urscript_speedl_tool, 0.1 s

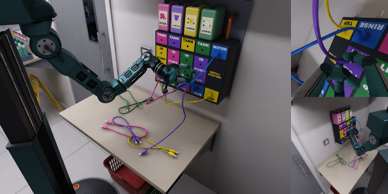R 220 486 859, 96 27 -6, 8 -8 99, 23, tips 0 30 106, 15 8 152, -11 6 149. Base. Camera 1713, -1 56 83, 100 2 0

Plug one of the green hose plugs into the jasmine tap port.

speedl(in_tool([-0.007, 0.029, 0.024, 0.00, 0.00, 0.00]), a=5)
rq_move(241)
set_thumb([0.000, 0.000, 0.000])
set_index([0.000, 0.000, 0.000])
set_middle([0.000, 0.000, 0.000])
set_base([0.000, 0.000, 0.00])
